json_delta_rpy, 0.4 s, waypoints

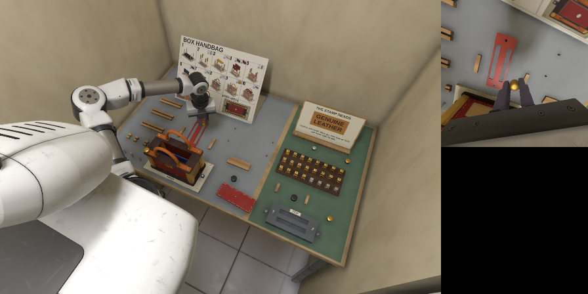R 729 113 106, 1 0 -100, 58 -81 0, 19. Base. Camera 142 -304 1007, 47 27 -84, 44 -89 -4

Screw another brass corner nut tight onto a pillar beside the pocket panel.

{"arm": {"position": {"x": -66.2, "y": 54.0, "z": 55.9}, "rotation": {"roll": -0.2, "pitch": 0.5, "yaw": 41.8}, "grip": 0.00}, "base": {"forward": 0.1, "left": 0.0, "turn_left": 0.0}}
